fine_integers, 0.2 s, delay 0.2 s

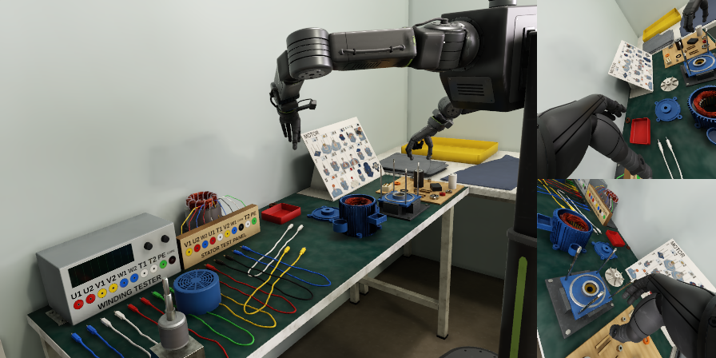R 432 -183 186, -1 0 -100, 76 65 -1, 43, tips 13 12 104, 20 69 105, 5 67 105, -8 34 55, -18 33 50. L 506 319 322, 0 0 -100, -76 65 0, 81, tips 13 10 103, 18 -89 104, 3 -90 105, -11 -90 102, -24 -88 86. Base. Camera -596 1105 627, 82 -50 -29, -54 -84 -8
43232,-18321,18644,-13120,-28482,76,4311,1294,1222,10449,1950,6866,10525,535,6720,10529,-849,3419,5511,-1805,3275,4992,50623,31900,32173,-13047,28573,-73,8060,1262,1033,10330,1774,-8904,10425,333,-8954,10525,-1054,-9011,10210,-2365,-8788,8574,0,0,0

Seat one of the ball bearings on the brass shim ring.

42602,-23502,11731,-8370,-30245,0,4494,1294,1035,10450,1952,6838,10519,536,6815,10529,-853,3458,5535,-1768,3252,4940,50633,31899,32173,-13047,28572,-66,8060,1262,1033,10330,1774,-8904,10425,333,-8954,10524,-1054,-9011,10210,-2365,-8788,8573,-10,9,0
